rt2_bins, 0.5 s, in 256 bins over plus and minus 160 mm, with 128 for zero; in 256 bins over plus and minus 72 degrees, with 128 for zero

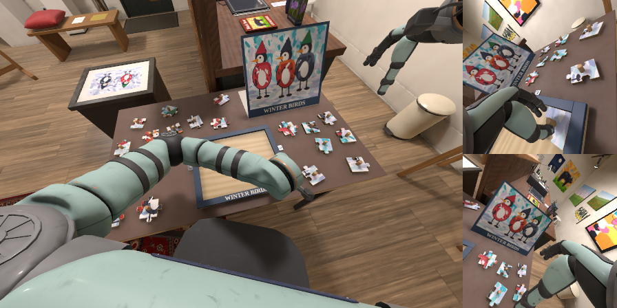R 503 -247 315, 0 0 -100, 100 0 0, 81, tips 13 -10 103, 18 89 104, 3 90 105. L 370 -101 50, 1 -1 -100, -99 16 -1, 24, tips 13 -21 104, 21 -57 105, 5 -57 105. Camera 144 -8 529, 48 13 -87, 18 -98 -4

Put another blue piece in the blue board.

0 128 128 128 128 128 128 0 128 128 128 128 128 128 128 128 128 160 185 145 128 128 128 170 128 128 128 128 128 128 128 128 128
